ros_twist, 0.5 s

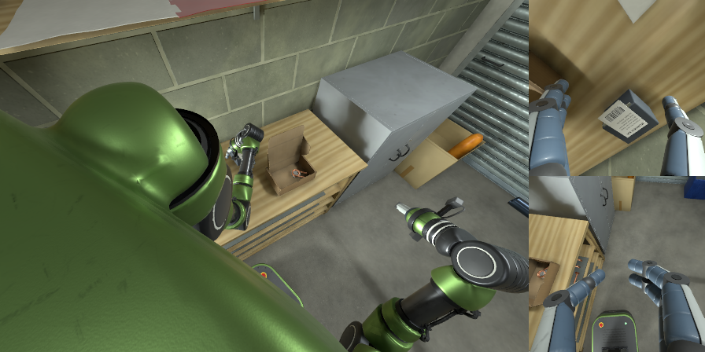R 530 -118 410, 64 0 -77, 0 -100 0, 32, tips 0 -25 145, 12 24 146, -12 24 147. L 408 572 147, -1 6 -100, -47 88 6, 126, tips 0 75 145, 12 -74 147, -12 -74 147. Base. Head 46 57. Camera 82 51 930, 37 39 -84, 72 -70 0

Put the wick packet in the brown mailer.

right_twist: {linear: {x: 0.000, y: 0.001, z: 0.000}, angular: {x: 0.00, y: 0.00, z: 0.00}}
right_gripper: {position: 0.032}
right_thumb: {thumb_x: 0.000, thumb_y: 0.000, thumb_z: 0.000}
right_index: {index_x: 0.000, index_y: 0.000, index_z: 0.000}
right_middle: {middle_x: 0.000, middle_y: 0.000, middle_z: 0.000}
left_twist: {linear: {x: -0.148, y: 0.153, z: -0.016}, angular: {x: -0.07, y: -0.02, z: 0.70}}
left_gripper: {position: 0.126}
left_thumb: {thumb_x: 0.000, thumb_y: 0.000, thumb_z: 0.000}
left_index: {index_x: 0.000, index_y: 0.000, index_z: 0.000}
left_middle: {middle_x: 0.000, middle_y: 0.000, middle_z: 0.000}
cmd_vel: {linear: {x: 0.000, y: 0.000}, angular: {z: 0.000}}
head: {pan: 0.00, tilt: 0.00}
